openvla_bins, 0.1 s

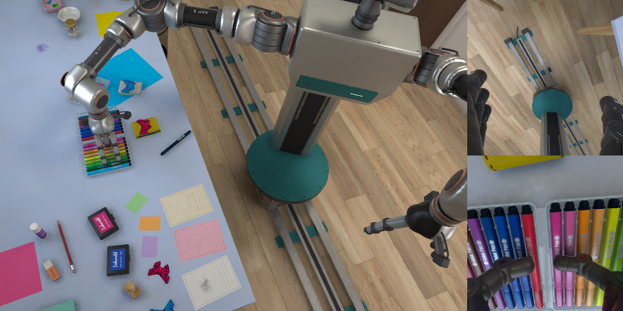R -440 -61 1271, -12 49 86, 32 84 -43, 19, tips 0 -20 127, 23 103 129, 0 16 129, -23 103 129. L 380 182 816, -11 51 85, -97 -22 0, 126, tips 0 76 145, 23 -74 147, 0 -74 147, -23 -74 147. Base. Camera 1115, 11 -51 -86

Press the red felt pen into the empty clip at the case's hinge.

128 128 128 128 128 128 2 128 129 129 128 128 128 128 127 128 128 128 128 128 128 128 128 128 128 255 128 128 128 128 128 128 128 128 128 128 128 128 128 128 128
